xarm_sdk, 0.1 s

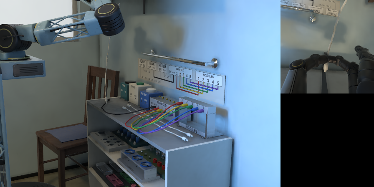R 673 85 558, 91 -2 -42, -1 100 -5, 0, tips 0 -10 157, 30 94 177, 0 8 159, -30 93 177. Camera -270 -1702 491, 52 83 -21, 85 -53 0
arm.set_servo_cartesian([673.1, 84.7, 558.4, -173.4, 65.1, -173.7])
arm.set_gripper_position(0)
arm.move_thumb(0.0, -9.6, 157.4)
arm.move_index(30.3, 94.4, 176.6)
arm.move_middle(0.0, 8.0, 159.3)
arm.move_ring(-30.3, 93.0, 176.9)

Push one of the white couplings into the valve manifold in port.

arm.set_servo_cartesian([675.6, 84.8, 568.6, -174.3, 65.2, -174.5])
arm.move_thumb(0.0, -1.6, 152.3)
arm.move_index(30.3, 91.9, 177.3)
arm.move_middle(0.0, -5.0, 151.2)
arm.move_ring(-30.3, 92.0, 177.5)
